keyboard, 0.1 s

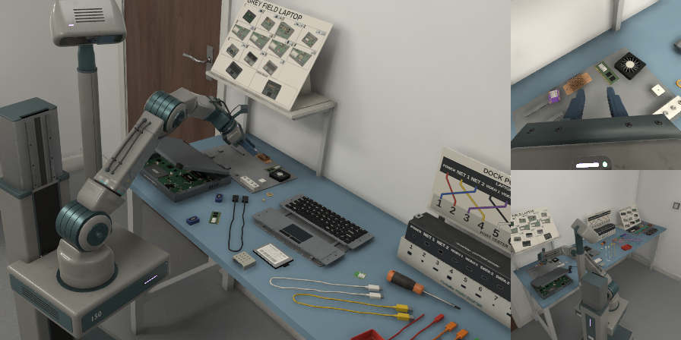R 64 940 1856, 70 70 14, 17 2 -99, 37. Base. Camera 1013, 4 48 87, 100 -8 0

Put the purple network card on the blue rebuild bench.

> d1 f2 w25 q3 l1
